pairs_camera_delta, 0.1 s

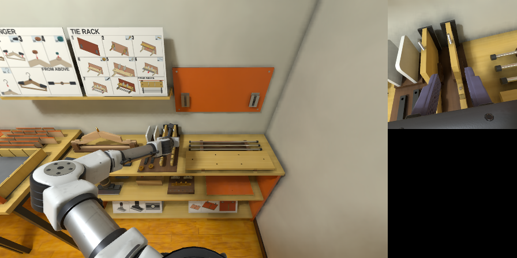R -132 59 879, -1 -8 100, 100 0 1, 38. Base. Head 0 39. Camera 731, 0 -78 -63

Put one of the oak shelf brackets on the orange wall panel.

position x=+0 y=+0 z=+1 rotation rx=+0.0 ry=+0.0 rz=-0.1 | base forward=+0 left=+0 turn_left=+0.0
